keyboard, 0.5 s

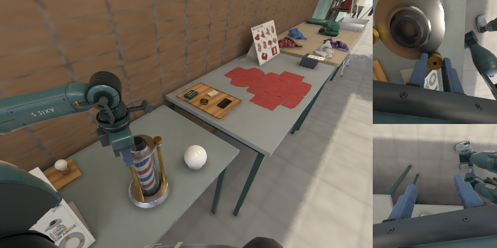R 401 241 77, 0 100 -1, -46 0 -89, 64. L -161 390 305, 0 100 -1, 45 -1 -89, 25. Base. Head 22 41. Camera 671, 0 66 75, 100 0 0

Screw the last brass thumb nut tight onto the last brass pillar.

L> z8
